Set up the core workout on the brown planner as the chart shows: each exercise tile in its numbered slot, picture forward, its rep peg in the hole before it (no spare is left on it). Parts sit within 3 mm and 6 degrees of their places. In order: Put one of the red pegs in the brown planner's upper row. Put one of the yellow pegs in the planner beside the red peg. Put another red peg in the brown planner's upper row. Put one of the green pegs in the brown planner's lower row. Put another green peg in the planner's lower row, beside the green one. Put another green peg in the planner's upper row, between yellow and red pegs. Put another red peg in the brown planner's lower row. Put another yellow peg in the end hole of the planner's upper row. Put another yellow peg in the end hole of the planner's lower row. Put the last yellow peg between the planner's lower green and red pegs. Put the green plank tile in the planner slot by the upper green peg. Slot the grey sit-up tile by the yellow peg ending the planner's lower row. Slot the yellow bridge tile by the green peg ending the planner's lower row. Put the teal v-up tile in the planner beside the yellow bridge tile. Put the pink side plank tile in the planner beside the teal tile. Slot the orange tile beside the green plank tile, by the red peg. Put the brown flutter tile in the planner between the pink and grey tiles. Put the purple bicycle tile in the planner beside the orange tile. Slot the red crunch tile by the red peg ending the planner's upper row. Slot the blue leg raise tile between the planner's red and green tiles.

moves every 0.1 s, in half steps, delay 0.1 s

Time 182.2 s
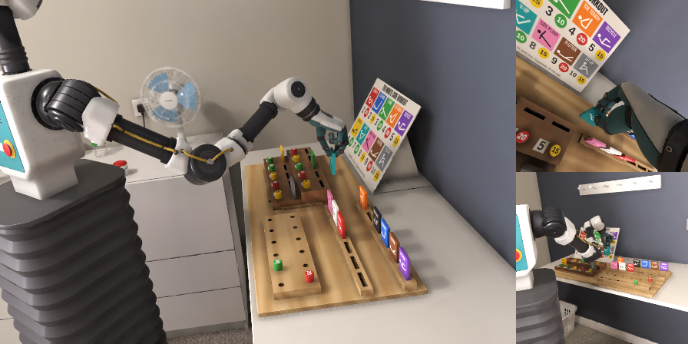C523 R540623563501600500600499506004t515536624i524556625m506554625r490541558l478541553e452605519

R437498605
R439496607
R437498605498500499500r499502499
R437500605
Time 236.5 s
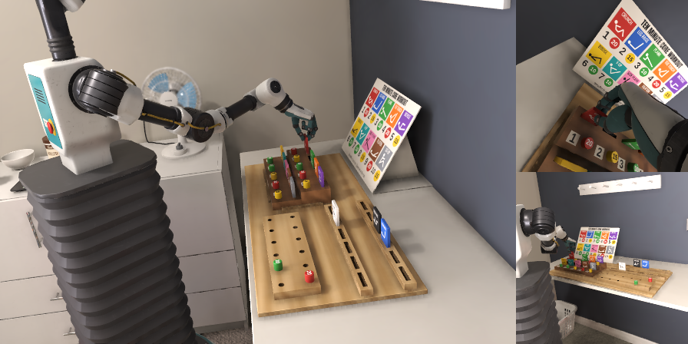C523 R528638642504600500599496510004t515538625i523556626m507556626r490543556l478541551e439599589

hold
R498502501
R498510499
R496514499t501506499i500497499m499497499
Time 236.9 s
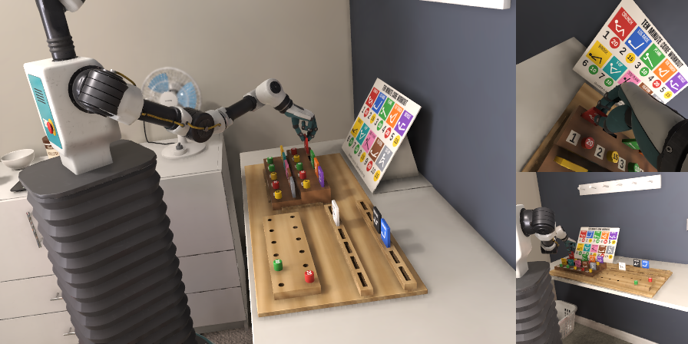C523 R528639642504600500599496510004t515538625i523556626m507556626r490543556l478541551e439599589

R496510499t501500500i500499500m500499500
Rt500498500i500502500m500502500
Rt500496500i500504500m500504500
R498486499t500495499i500507499m500507499r500499502l500499501
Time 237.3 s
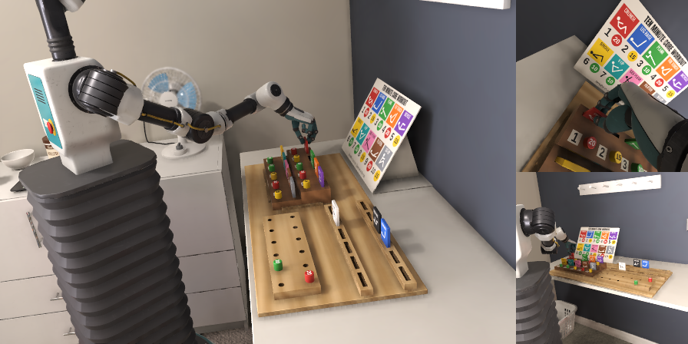C523 R528641642504600500599496510007t515535625i523557626m507557626r490543556l478541551e439600589

R498464499i500505500r500500504l500499504
R502442486m500503500r500499504l500499503
R505432462t500499500r501497504l501499505
R514444429t500498500i500501500m500502500r500498504l501500503
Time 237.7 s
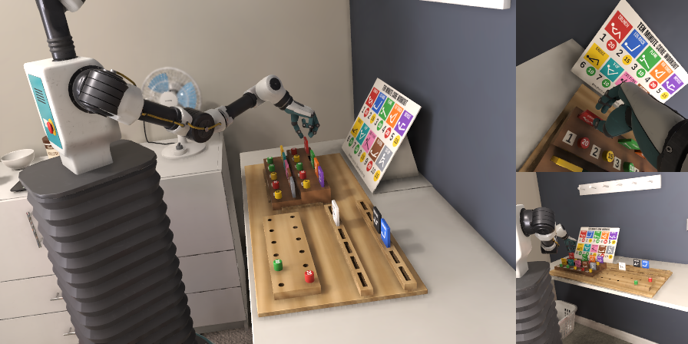C523 R528634640504600501599496510017t515531624i523563626m507563625r490542560l478540554e439599589

R521462404r500498504
R523484388r500500502l500500502
R524492386499500502500r500500502
R524496386
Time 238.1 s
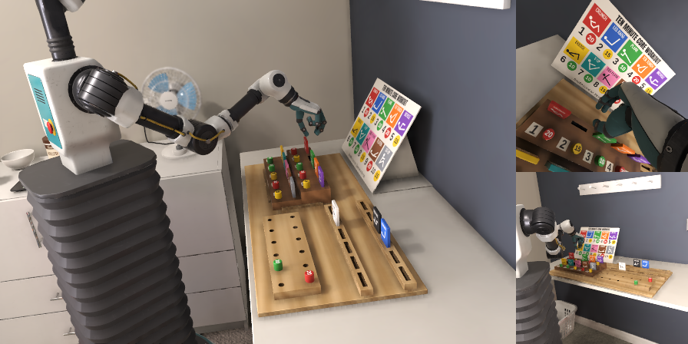C523 R533628620504600501599496510020t515529624i523564625m507565625r490540564l478540558e441606580

R523496388r500500502l501500501
R524496386499502502500
R526494387l501499501
R526494385
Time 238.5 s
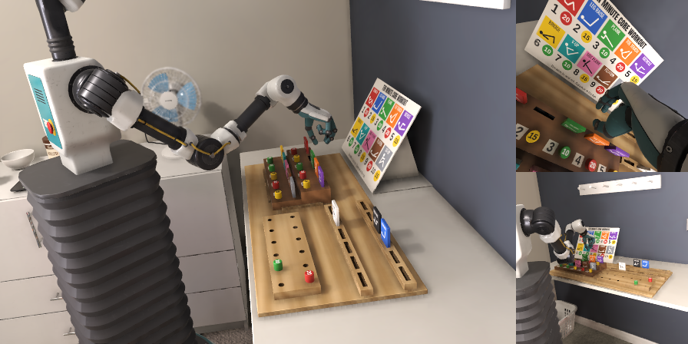C523 R538628597503600501600497509020t515529624i523564625m507565625r490540566l479540559e446613565

R524496386
R524496386r500501500
R523496388499502502500
R524496386
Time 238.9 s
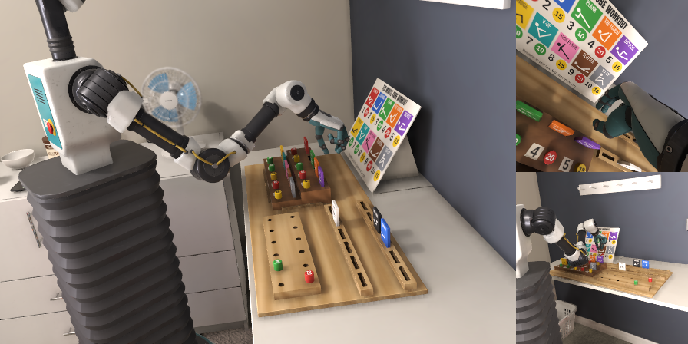C523 R543628574503600501600497509020t515529624i523564625m507565625r490540566l479539560e452616544

R524496386
R524496386
R524494384
R524494386
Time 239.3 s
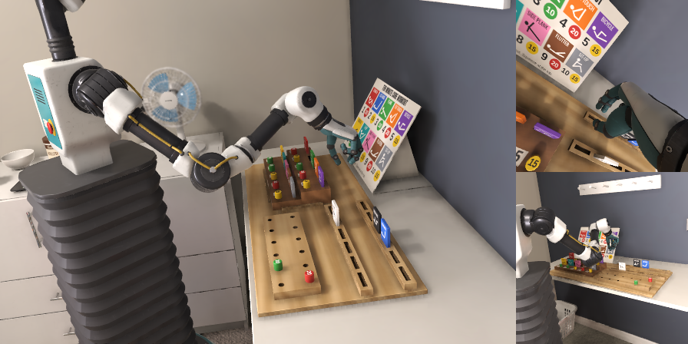C523 R549628551502600500600498508020t515529624i523564625m507565625r490540566l479539560e455612522

R524494386499502502500
R524498386
R526498387
R525500389
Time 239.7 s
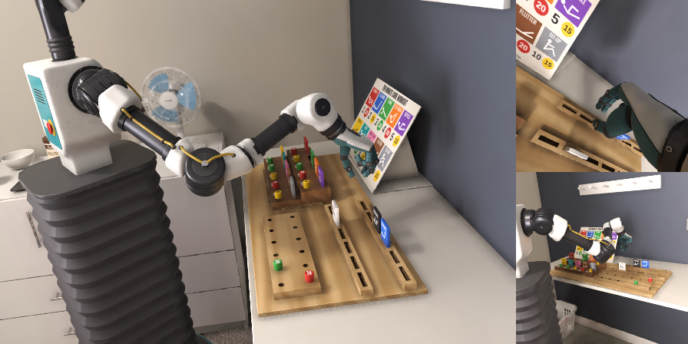C523 R554628527501600500600499507020t515529624i523564625m507565625r490540566l479539560e456603501

R524504386
R523512388500502500500
R522522392
R519532410
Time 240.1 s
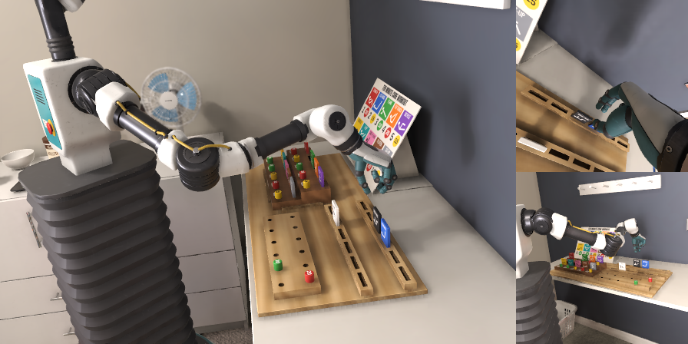C523 R559630504500600501600500507020t515529624i523564625m507565625r490540566l479539560e455592489

R511542441498500499500
R504540472
R500530492
R498514499
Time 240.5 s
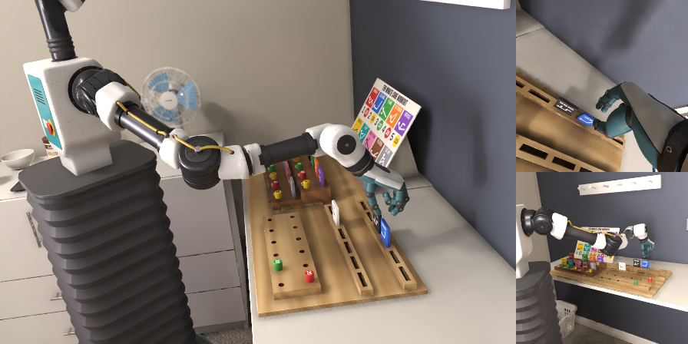C523 R562639493500600500600500507020t515529624i523564625m507565625r490540566l479539560e456592490

R495506503
hold
hold
R498496501
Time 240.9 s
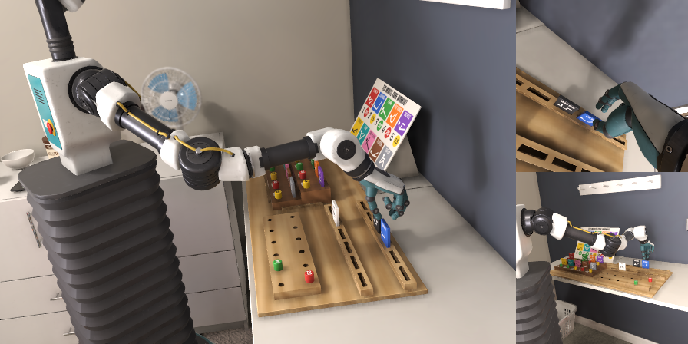C523 R562641493500600500600500507020t515529624i523564625m507565625r490540566l479539560e457593491

hold
hold
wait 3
R495494503
hold
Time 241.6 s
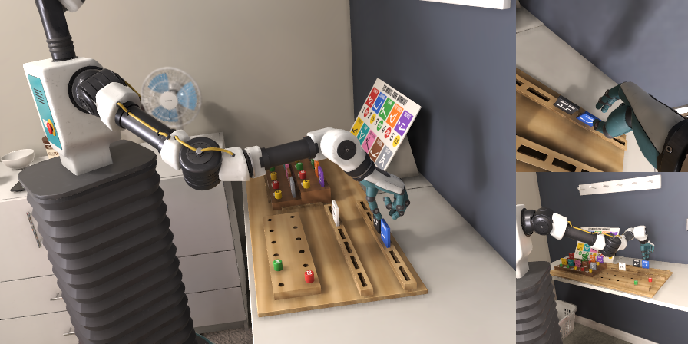C523 R562641493500600500600500507020t515529624i523564625m507565625r490540566l479539560e457593491

hold
hold
R493518502
R493538502t500504500i500495500m500495500
R493542502
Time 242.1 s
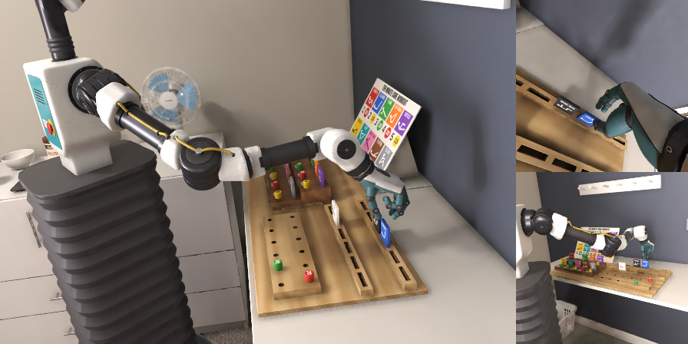C523 R562641493500600500600500507020t515529624i523564625m507565625r490540566l479539560e456593491

R496524501t500504500i500494500m500495500
R496510501500500500500t500504500i500494500m500495500
Rt500504500i500494500m500495500
Rt500504500i500494500m500495500
